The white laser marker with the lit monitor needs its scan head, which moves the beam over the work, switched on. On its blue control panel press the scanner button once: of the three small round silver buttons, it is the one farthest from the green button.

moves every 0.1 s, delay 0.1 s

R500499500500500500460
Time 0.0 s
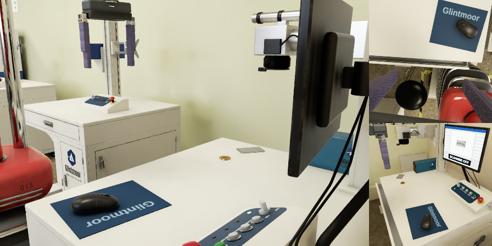C513 R450514487500600500426500432128

R504501495499500499460
R510504488499500499460
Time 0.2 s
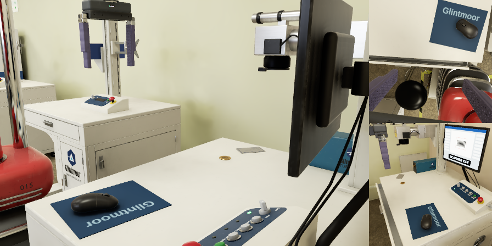C513 R450514487500600500426500432128

R518507479498499498500
R526510470496499497460
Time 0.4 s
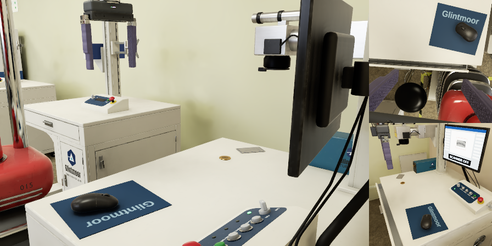C513 R452515484501600499426500432120

R531513464495499495460
R534515460495499495460
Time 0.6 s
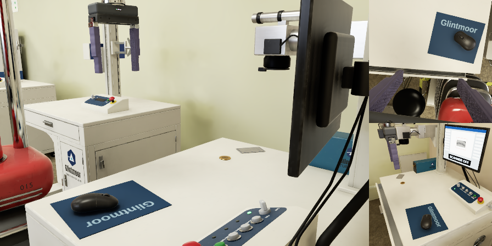C513 R458518477503600496427500432102

R535515458495499495460
R536515458495499495460
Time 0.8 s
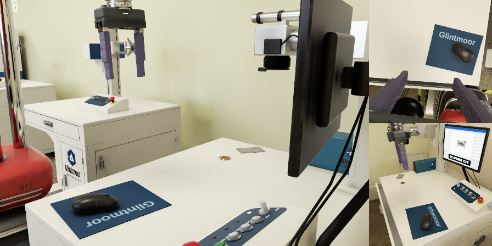C513 R465521469506600493427500431084

R536515458495499494460
R536516458494499494460
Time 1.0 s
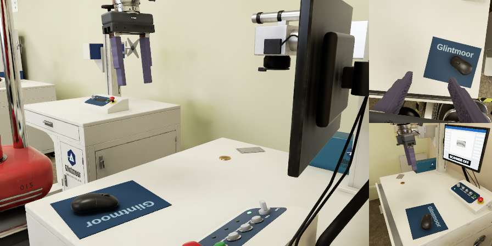C513 R473524460510599491428500431066

R536516458494499494460
R536516459494499494460
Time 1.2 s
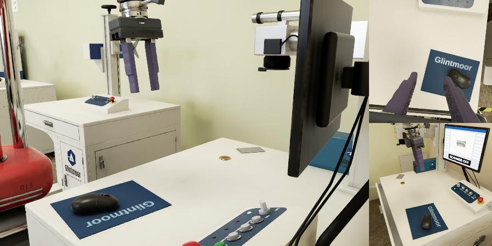C513 R480528452513598487428500430048

R536516458495499494460
R536516459495499494465
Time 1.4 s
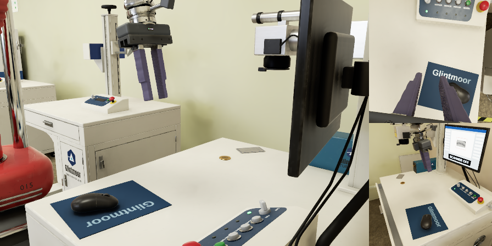C513 R487532443517597483429501430030

R536517458494499495500
R536517459494499495500
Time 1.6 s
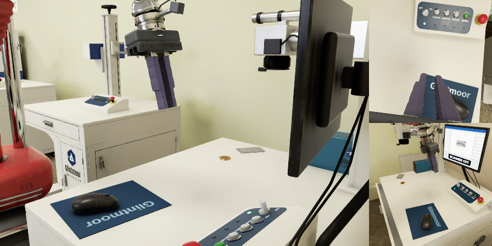C513 R495535434521596481430501429012

R536518459494499494500
R536518460495499494500
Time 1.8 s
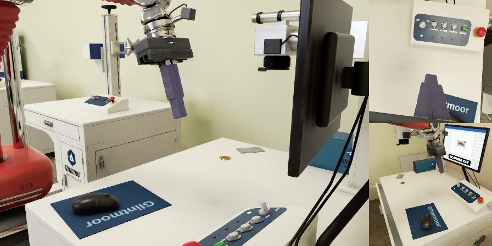C513 R502539426523595477430500429000

R535519460495499494500
R535520459494499494500
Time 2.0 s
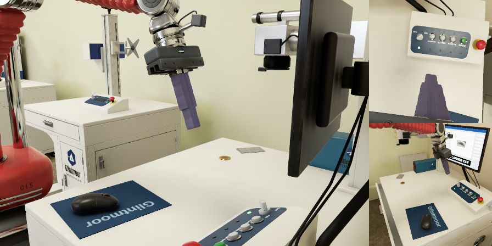C513 R509543417527593475431501428000

R535520461494499494500
R535522461495499494500
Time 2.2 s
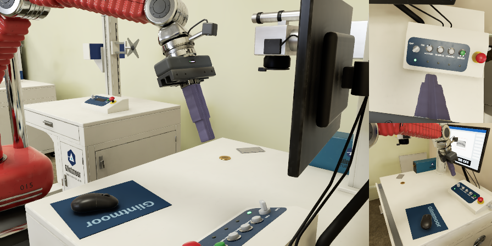C513 R516548409531591471431500428000

R533522464495499494500
R529522468495499495500
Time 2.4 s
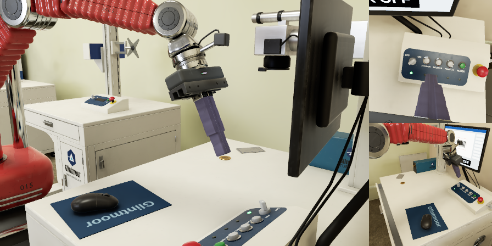C513 R523553401534589469432501427000

R524520474495499496500
R519519480496499496500
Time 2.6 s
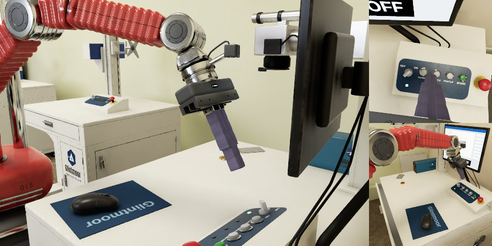C513 R529558395537587466432500427000

R513515487
R508511493498500498500
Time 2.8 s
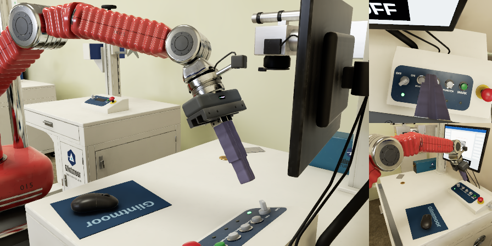C513 R532562391539585464433500426000

R504506497
hold
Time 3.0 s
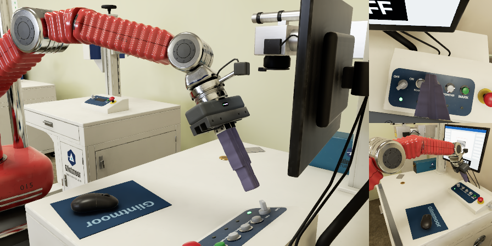C513 R534564390540584464432500426000

R500499500500500499500
hold
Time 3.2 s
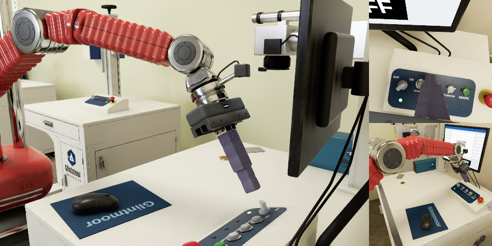C513 R534565389540584463432500426000

hold
hold
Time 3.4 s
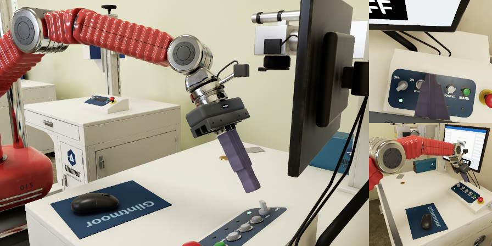C513 R534565390540584463433500426000

hold
hold
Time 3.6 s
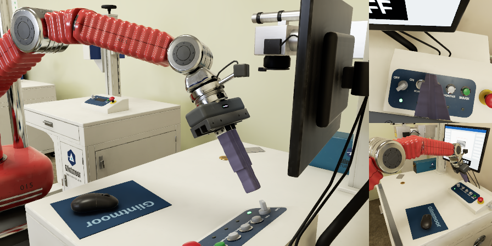C513 R534565390540584463433500426000

R499497501
hold
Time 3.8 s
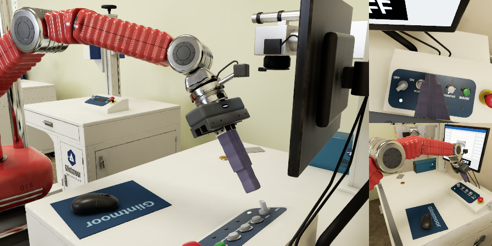C513 R534565390540584463432500426000

hold
hold
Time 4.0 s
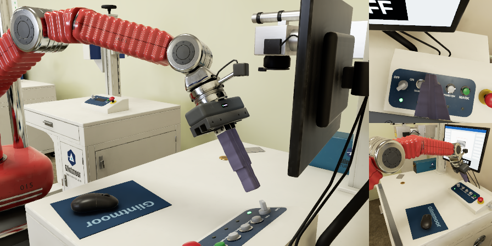C513 R534564390540584463433500426000

R503507504
R505516507
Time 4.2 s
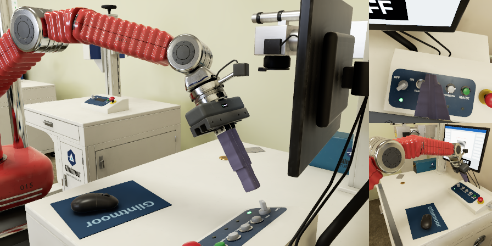C513 R534564390540584463432500426000

R506521508
R506520507
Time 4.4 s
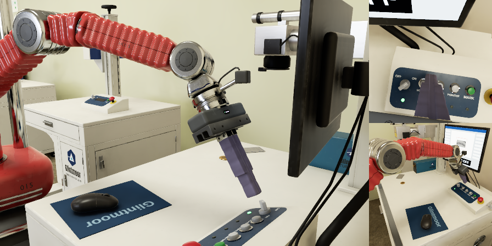C513 R535569391540584463432500426000

R506519505
R506518502
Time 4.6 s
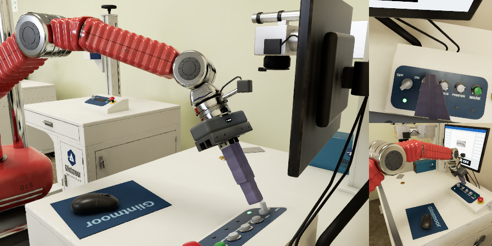C513 R537573393540584463432500426000

R505515499
R504511498
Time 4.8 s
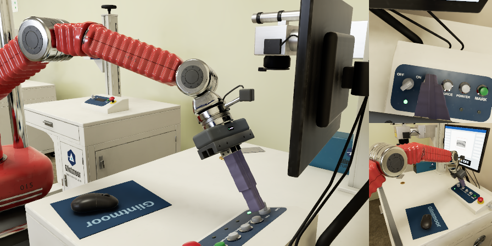C513 R538577393540584463432500426000

R502509497
R502508497
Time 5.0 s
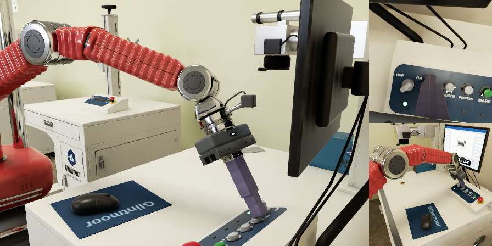C513 R539580392540584463432500426000

R502508497
R503510497
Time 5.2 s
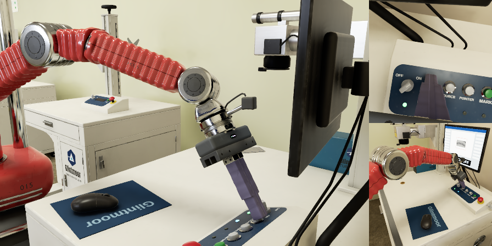C513 R539580392540584464433500426000

hold
R503511497
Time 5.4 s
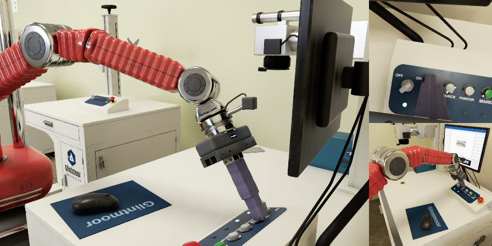C513 R539580392540584464432500426000

hold
hold
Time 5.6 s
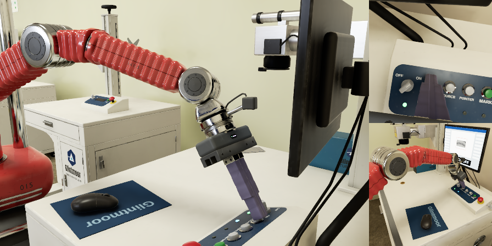C513 R539580392540584464432500426000

R499498500500500500540
R495485504500500500540
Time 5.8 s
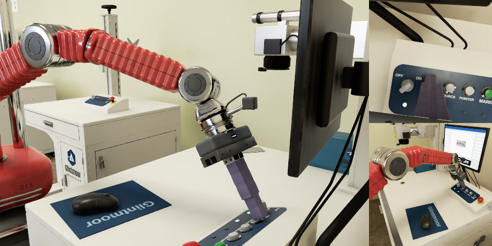C513 R539580392540584464432500426000

R490470509499500499540
R487460512499500499540
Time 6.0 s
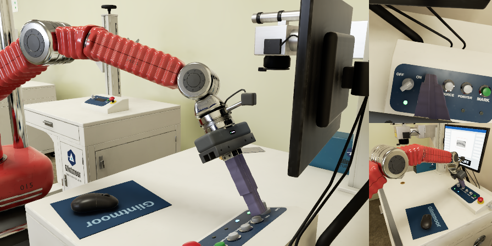C513 R538577393540584464432500426000

R486459513500500500540
R485462513500500500540
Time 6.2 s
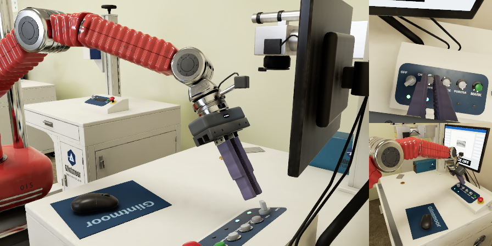C513 R535568396540584463432500426016

R486467513500500500540
R487471513500500500540
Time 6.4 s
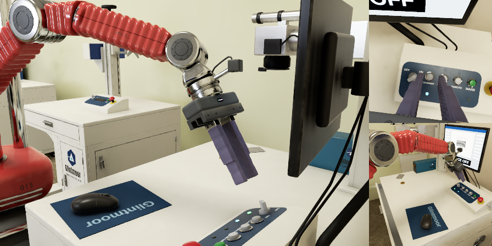C513 R532561398541584463433500426034

R490479510500500501540
R492484507500500501540
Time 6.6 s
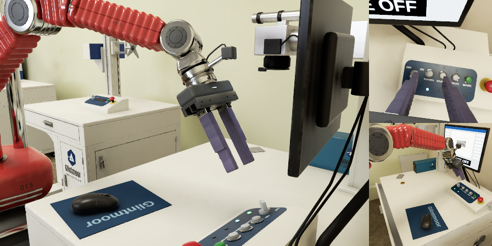C513 R529556401541584463433500426052

R496492503501500500540
R498495501500500500540
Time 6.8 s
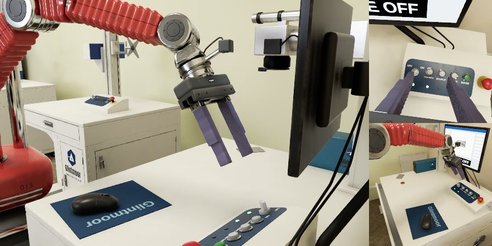C513 R528553402540584463433500426070

R500498500500500500540
R500499501500500500540
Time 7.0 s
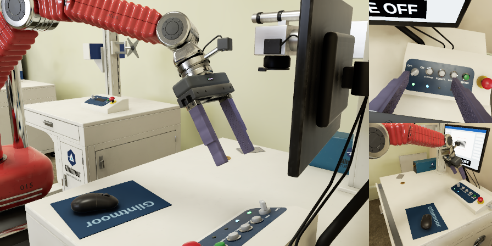C513 R528553402540584463433500426088

R500499500500500500536
hold
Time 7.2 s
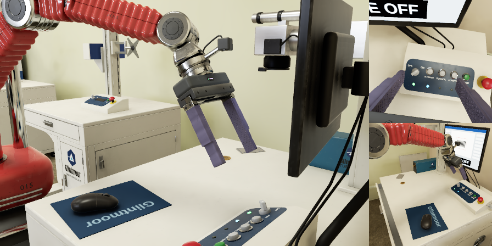C513 R528553402540584463433500426106

hold
hold
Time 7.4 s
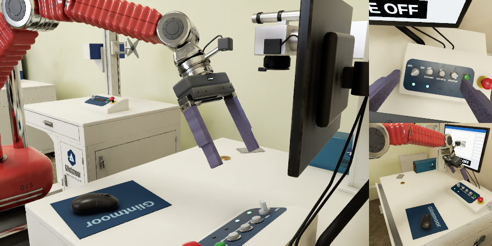C513 R528553402540584463433500426124

hold
hold
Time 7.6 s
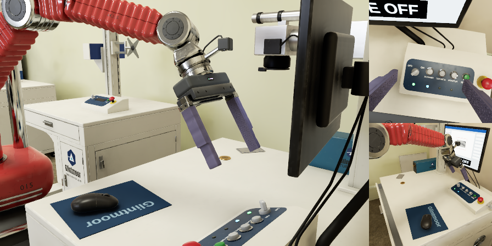C513 R528553402540584463433500426128

hold
hold
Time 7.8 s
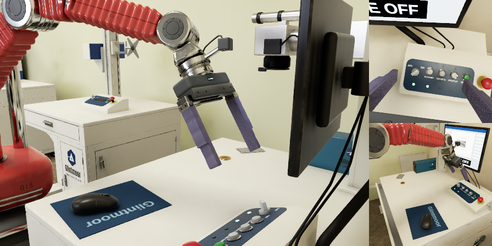C513 R528553402540584463433500426128

hold
hold
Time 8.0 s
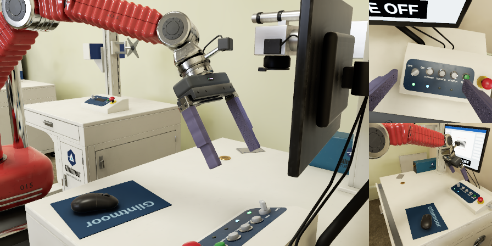C513 R528553402540584463433500426128

hold
hold
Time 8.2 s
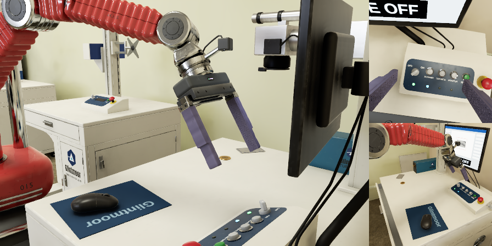C513 R528553402540584463433500426128

done
